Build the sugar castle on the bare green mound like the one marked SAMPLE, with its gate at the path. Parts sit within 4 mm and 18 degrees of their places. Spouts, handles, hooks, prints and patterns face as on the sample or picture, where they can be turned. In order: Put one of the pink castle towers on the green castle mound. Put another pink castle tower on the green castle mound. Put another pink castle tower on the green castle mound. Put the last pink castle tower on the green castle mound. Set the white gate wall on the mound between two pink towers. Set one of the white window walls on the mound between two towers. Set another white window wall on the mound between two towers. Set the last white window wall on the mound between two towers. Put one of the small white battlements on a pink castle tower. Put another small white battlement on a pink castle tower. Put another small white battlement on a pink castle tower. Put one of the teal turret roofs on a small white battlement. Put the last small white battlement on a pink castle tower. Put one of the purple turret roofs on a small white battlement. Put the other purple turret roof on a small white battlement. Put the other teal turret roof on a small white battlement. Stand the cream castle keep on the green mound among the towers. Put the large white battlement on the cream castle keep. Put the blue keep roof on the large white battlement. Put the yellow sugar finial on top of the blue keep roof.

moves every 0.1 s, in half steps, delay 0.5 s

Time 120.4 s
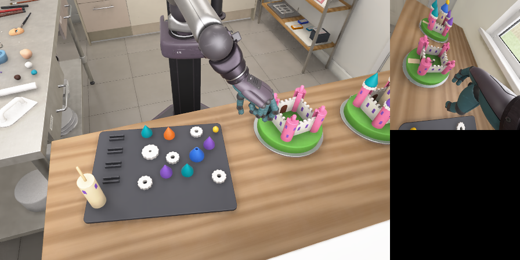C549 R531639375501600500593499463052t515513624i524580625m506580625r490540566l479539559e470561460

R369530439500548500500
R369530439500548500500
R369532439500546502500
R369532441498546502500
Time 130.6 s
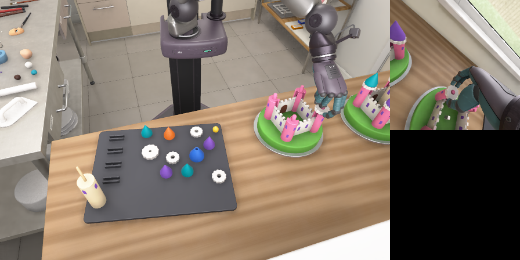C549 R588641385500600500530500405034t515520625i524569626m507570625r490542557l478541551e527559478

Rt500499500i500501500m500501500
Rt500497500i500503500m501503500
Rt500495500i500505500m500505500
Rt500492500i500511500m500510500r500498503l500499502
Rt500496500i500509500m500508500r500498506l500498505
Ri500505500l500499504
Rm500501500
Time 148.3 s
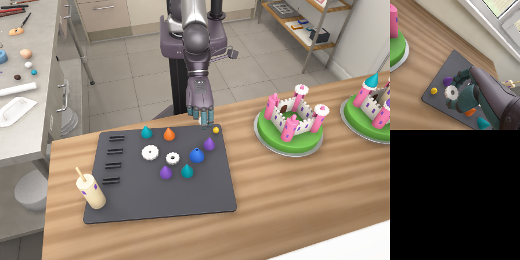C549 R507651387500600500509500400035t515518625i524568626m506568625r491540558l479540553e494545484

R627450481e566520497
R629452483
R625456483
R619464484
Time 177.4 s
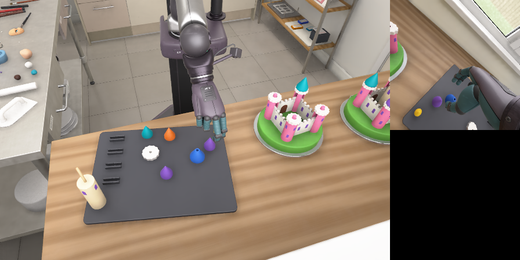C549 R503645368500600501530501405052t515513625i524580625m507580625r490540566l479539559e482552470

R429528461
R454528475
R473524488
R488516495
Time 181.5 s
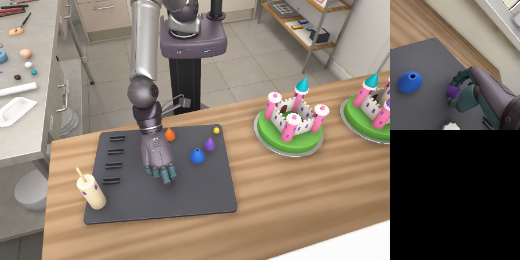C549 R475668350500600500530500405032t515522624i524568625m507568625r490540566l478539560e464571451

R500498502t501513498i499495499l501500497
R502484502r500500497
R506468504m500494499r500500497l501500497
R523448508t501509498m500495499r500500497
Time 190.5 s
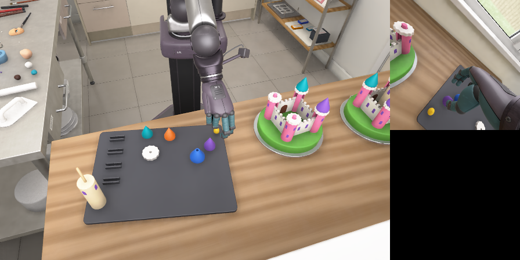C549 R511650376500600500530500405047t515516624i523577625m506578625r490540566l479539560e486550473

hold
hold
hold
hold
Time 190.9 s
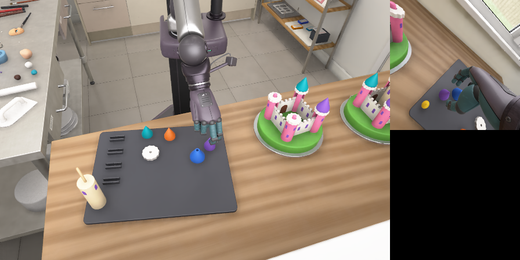C549 R507655375500600500529500404047t515516624i523577625m506578625r490540566l479539560e483551471

R498516502
R500534500
R500556500
R500566500
R500560502
R498548504
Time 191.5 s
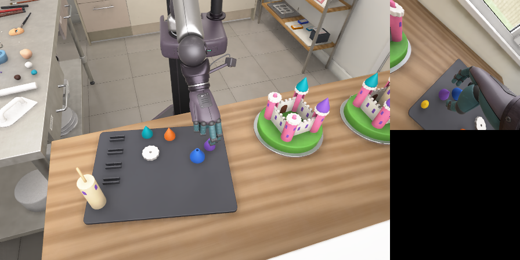C549 R507655375500600500530500404047t515516624i523577625m506578625r490540566l479539560e483551471

R498528504
R498514502
hold
hold
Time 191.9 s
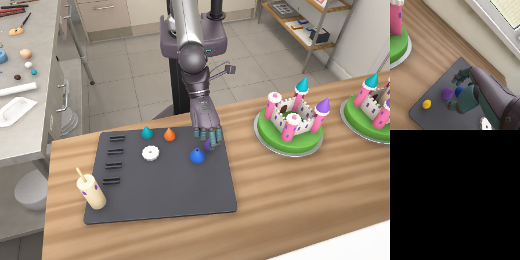C549 R507664375500600500530500405047t515516624i523577625m506578625r490540566l479539560e482555465

hold
Rt501505500i500495500m500495500
hold
Ri500495500m500495500
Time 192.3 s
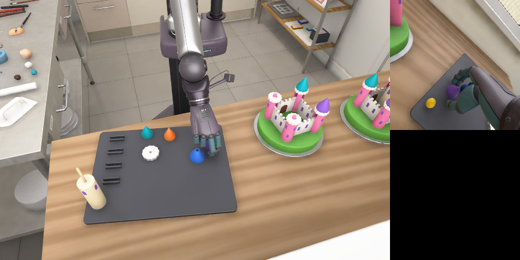C549 R507668375500600500530500404047t515516624i523577625m506578625r490540566l479539560e482556463

Rt500505500i500495500m500495500
Rt500505500i500495500m500495500
Rt500505500i500495500m500495500
Rt500506500i500495500m500495500
Rt500506500i500495500m500495500
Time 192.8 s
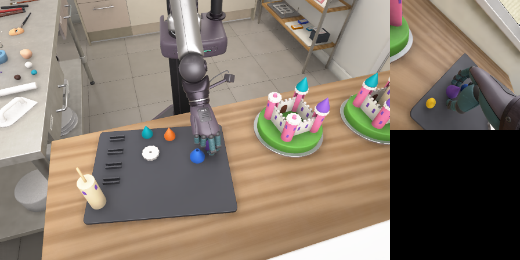C549 R507668375500600500530500404039t515518625i523572625m506573625r490540566l479539560e482556463

Rt500503500i500499500m500499500
R498502502t501508498i500498499m500499499l500500499
Rt501512497i499496498m500497498r500500497l500500497
Rt501514497i499494498m500495498l501500497
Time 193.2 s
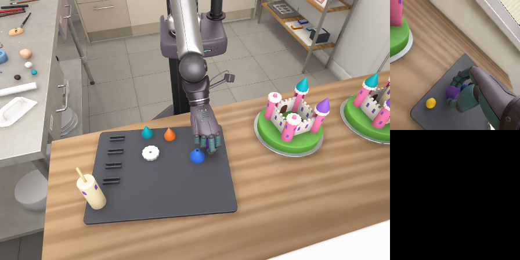C549 R507668375500600500530500404032t515520625i524567626m506567625r490540566l479539560e482556463

R500494502r500500497
R504480502500502500500m500494498r500500497l501501497
R518462503
R538448503500506500500t500509499i500495499m500496499r500500497l500500498
R563438506498506500500r499500497l500500498
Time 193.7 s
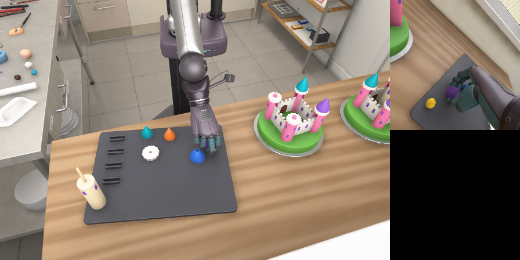C549 R507668375500600500530500404029t515522624i524566625m506566625r491540564l479539558e482556463

R583432506500510500500l500500498
R599426505500510500500t501509498r500501498l500501498
R607426506500512500500
R611426508500512500500
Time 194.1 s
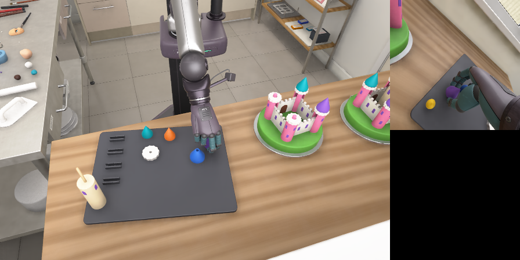C549 R508665375500600500529500404029t515522624i524566625m506566625r491540561l479540555e485554466

R613426508500512500500i499495499r499501499l500501499
R615424508500512500500
R615424508498510500500
R613428508498510500500
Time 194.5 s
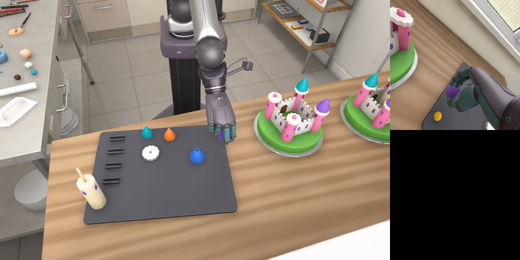C549 R522655375500600500524500403029t515522625i524566625m506566625r490541558l479540552e500551473

R609434508500510500500
R599448507500510500500
R589466508500508500500
R569488505500506500500
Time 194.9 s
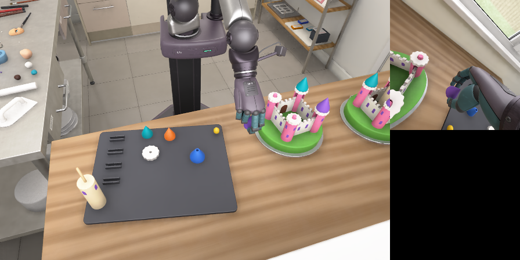C549 R540643376500600500517500402029t515522624i524566625m506566625r490542557l478541551e512551479

R544506505500504500500
R522514502
hold
hold
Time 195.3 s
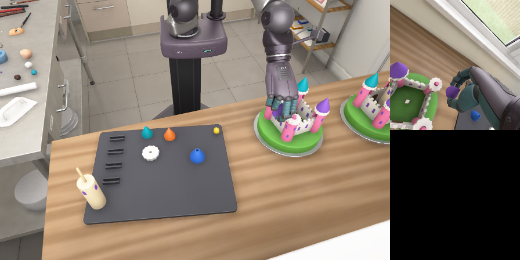C549 R556634376500600500512500401029t515522624i524566625m506566625r490542557l478541551e519553482

hold
hold
hold
hold
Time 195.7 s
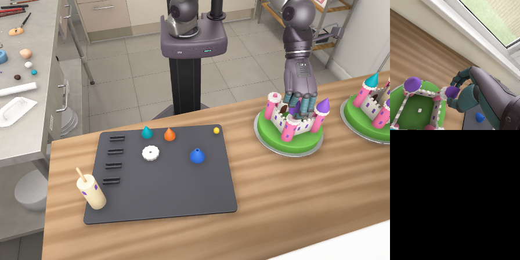C549 R565634377500600500509500400029t515522624i524566625m506566625r490542557l478541551e525556482

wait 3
R498504500
R498508500500500498500
R498518500
R496524500
R496522502
R496516502
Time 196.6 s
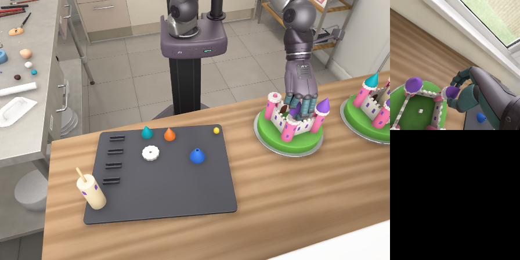C549 R565634377500600500509500400029t515522624i524566625m506566625r490542557l478541551e525556482

hold
R498502502
hold
hold
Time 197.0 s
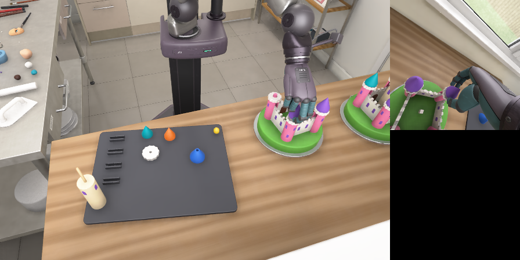C549 R565638377500600500509500400029t515522624i524566625m506566625r490542557l478541551e526557481

Rt501505499i499497499m500498499r500501500
Rt500501500i500501500m500500501r500500499
Rt500498500i500502500m500502500r500499500
Rt500496500i500504500m500505500r500499500
Rt500492500i500511500m500511499r500499502l500499501
Rt500494500i500509500r500499504l501497503
Rt500498500m500506500r500500507l501498505
Rt500501500r500500506l500499503
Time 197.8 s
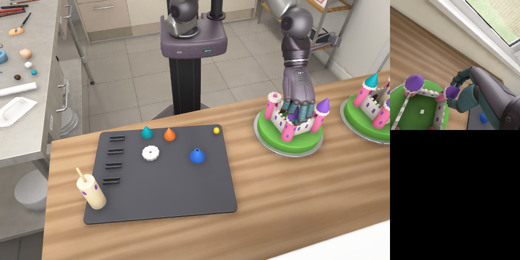C549 R566639377500600500509500400031t515521625i524567625m506567626r490542556l478541551e526557481

R498490502t500502500l500500502
R498474502r500500502l500500502
R492454503r500500502
R484434503l501500502
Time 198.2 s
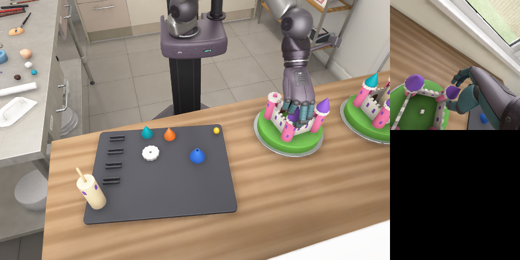C549 R566639377500600500509500400048t515514625i524577625m506577625r490540559l479539553e526557481

R458440505l501500502e475478518
R420464508
R386492510
R368512511
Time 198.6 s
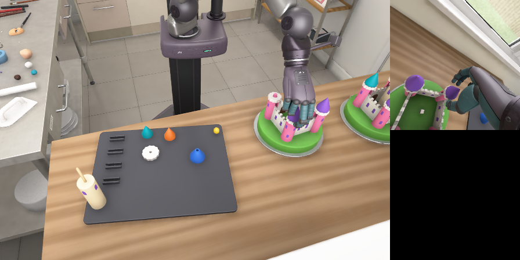C549 R566637377500600500509500400047t515516624i524577625m506578625r490540565l478539557e525557481

R363522514
R361528514
R361530516
R359530514
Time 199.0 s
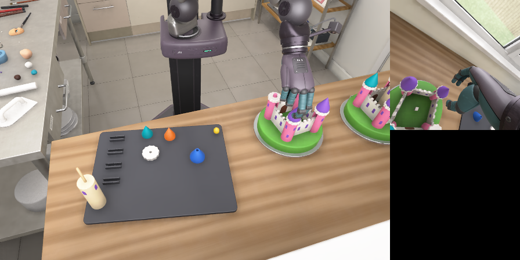C549 R558629377500600500510500400047t515516624i524577625m506578625r490540566l479539559e520552484

R359530514
R359528514
R359530514
R361530514
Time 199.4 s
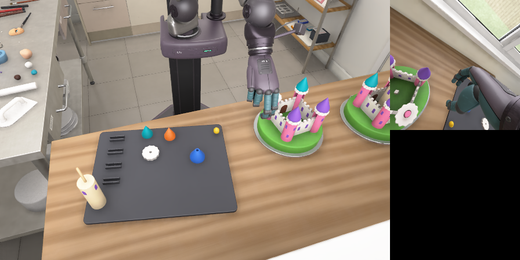C549 R536633379501600500509500400047t515516624i524577625m506578625r490540566l479539559e509547486

R361530514
R359530514
R359530514
R359528514
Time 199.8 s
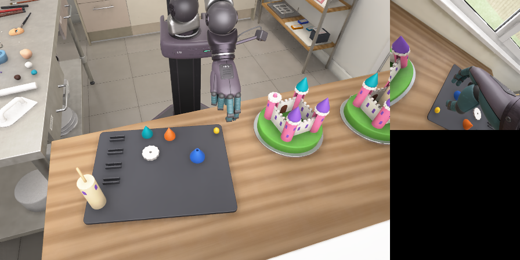C549 R517637381501600500510500400047t515516624i524577625m506578625r490540566l479539559e501545487

R363530516
R367530514498502502500
R381532513
R397532511
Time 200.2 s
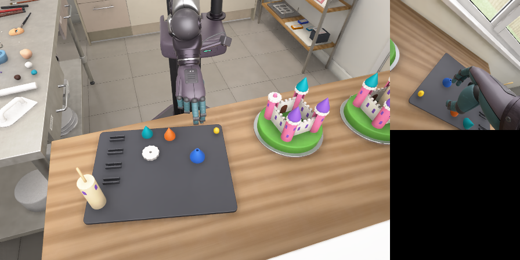C549 R492643384501600500510500400047t515516624i524577625m506578625r490540566l479539559e487544485

R422532510500500500500
R448530506
R470524504
hold
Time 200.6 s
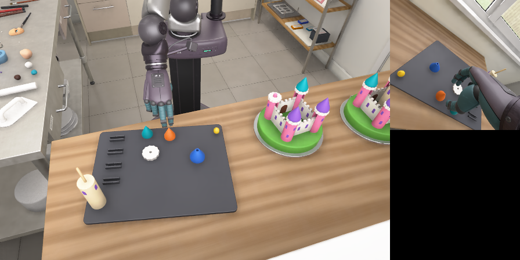C549 R472648386501600500509500400047t515516624i524577625m506578625r490540566l479539559e479545484

hold
hold
hold
hold
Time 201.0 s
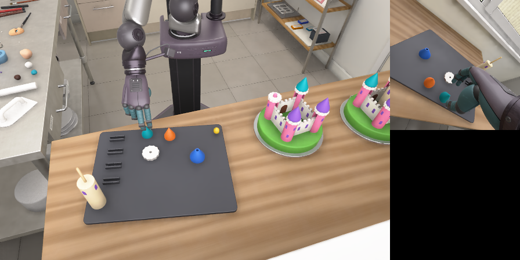C549 R458654387500600500509500400047t515516624i524577625m506578625r490540566l479539559e469547481

hold
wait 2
R500500502
R502500502
hold
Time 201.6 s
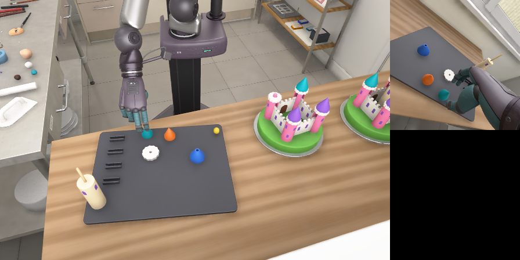C549 R457655387500600500509500400047t515516624i524577625m506578625r490540566l479539559e469548481

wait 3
R500516502
R500536502
R500556502
R500564502
R500560502
R500548502
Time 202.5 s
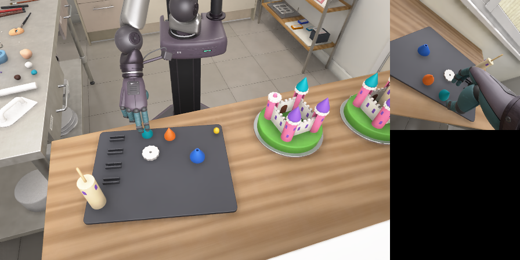C549 R457655387500600500509500400047t515516624i524577625m506578625r490540566l479539559e468548481

R500528502
hold
hold
hold
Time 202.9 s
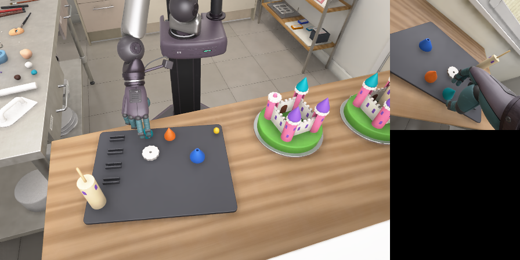C549 R457665387500600500509500400047t515516624i524577625m506578625r490540566l479539559e463551476

hold
hold
hold
Rt500505500i500495500m500495500
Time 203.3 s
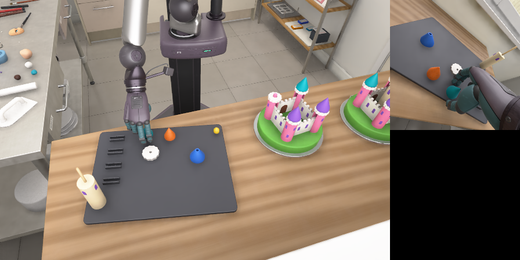C549 R457668387500600500509500400046t515516624i524577625m506578625r490540566l479539559e460553475

hold
Rt500505500i500495500m500495500
Rt500504500i500495500m500495500
Rt500504500i500495500m500495500
Rt500504500i500495500m500495500
Rt500500499i500494500m501500500
Ri500494500m500501500
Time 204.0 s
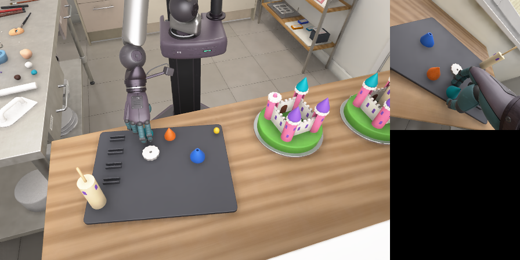C549 R457668387500600500509500400038t515521625i524573625m506573625r490540566l479539559e460553475

Rt500501500i499499500m500499500
Rt501507499i499498499m500497499
Rt501512499i499497499m500495499r500500497l500501498
R498502502t501514497i499495498m500494498l501500497
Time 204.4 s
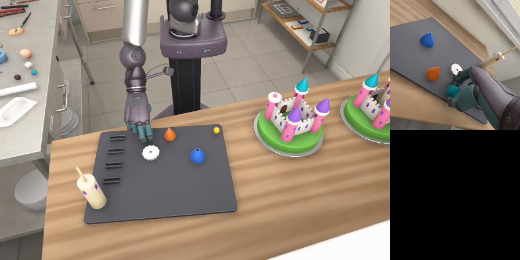C549 R457668387500600500509500400031t515523625i524569626m506569625r490540566l479539559e460553475

R498492502r500500497l501500497
R500476502i499494498r500500497l501500498
R510454503500498500500r500500497l500500498e541478517
R524432504500496500500t500508499i500495500m500495499r500500497l500500498
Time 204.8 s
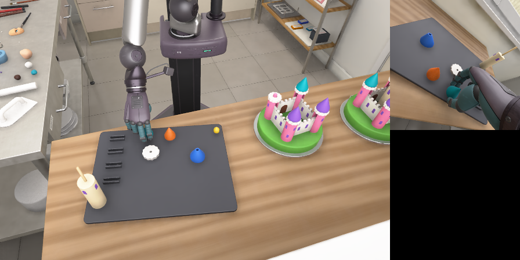C549 R457668387500600500509500400030t515524624i524568625m506569625r490540565l479539559e460553475

R549422509500494500500r500500497l500500498
R577418511500494500500l500501498
R601424517500492500500t501509498i499496499r500501498
R620434518500492500500
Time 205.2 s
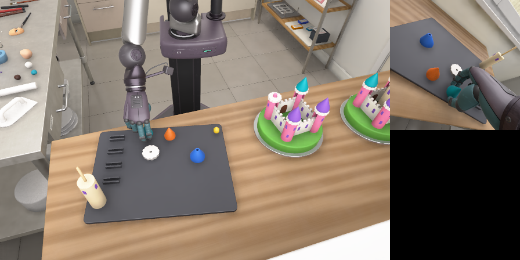C549 R457666387500600500509500400029t515524624i524567625m507569625r490540561l479539555e463552476

R630446521500492500500r500501499l500501499
R636456520500492500500
R638462520500492500500
R638468522500492500500r499501499
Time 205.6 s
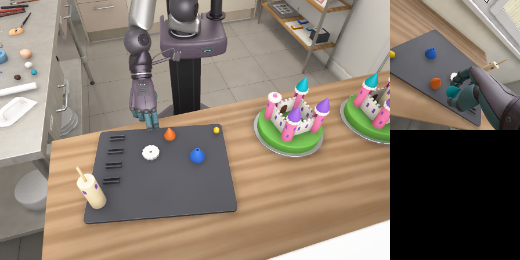C549 R468653389500600500513500401029t515524625i524567626m507568625r490540558l479540553e474546483

R638468522500492500500
R638468522500492500500
R638468520500492498500
R638468520500492498500
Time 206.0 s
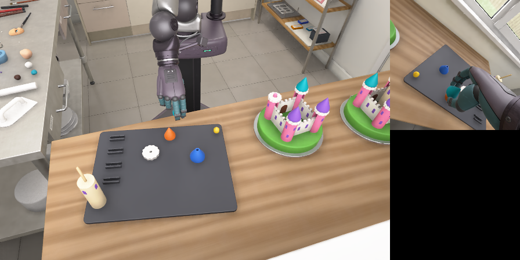C549 R489646391500600500517500401029t515524624i524567626m507568625r490541557l478541552e485543490

R638470520500492498500
R638468522500492500500
R636470522500494500500
R634470521500494500500
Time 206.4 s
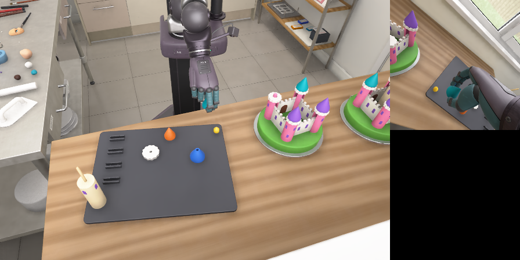C549 R512641394500600500522500402029t515524624i524567626m507568625r490542557l478541552e492542494

R622476519500494498500
R605482517500494498500
R581494514
R557504510498496500500
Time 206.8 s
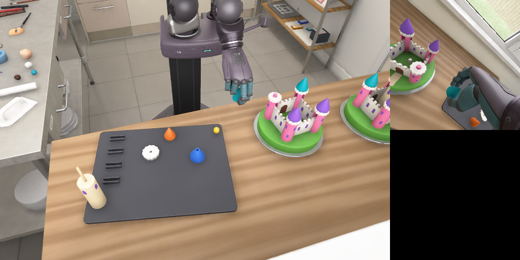C549 R534636397500600500526500403029t515524624i524567626m507568625r490542557l478541552e499542496

R535510508
hold
hold
hold
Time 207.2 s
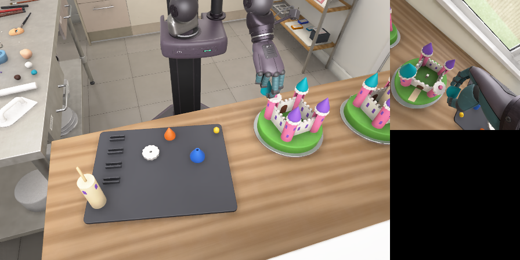C549 R553633399500600500529500404029t515524624i524567626m507568625r490542557l478541552e505543496

hold
hold
hold
R498498502
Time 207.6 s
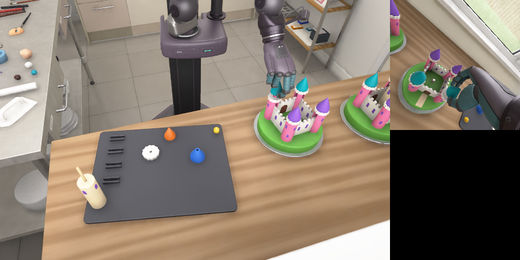C549 R557635399500600500530500405029t515524624i524567626m507568625r490542557l478541552e508544495

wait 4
R496498502
hold
hold
R496502502
R496506502502500498500
R496516502
R496522502
R496522502
R498518502
hold
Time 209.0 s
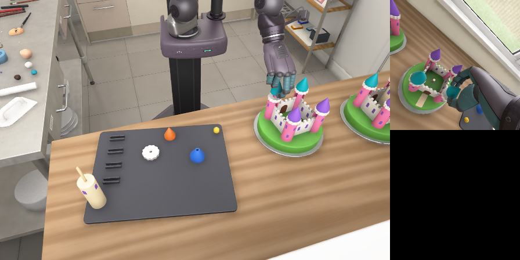C549 R557635399500600500530500405029t515524624i524567626m507568625r490542557l478541552e508544495

hold
hold
Rt500507499i500497500m499496499r500501499
Rt500503500i500499500m500499500r500501500
